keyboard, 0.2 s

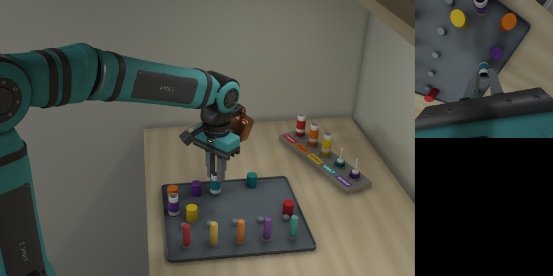R 21 756 1107, 0 100 0, -75 0 67, 21. Camera 823, 0 51 86, 100 0 0

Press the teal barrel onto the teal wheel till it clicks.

> d22 r19 w7 q1 x5
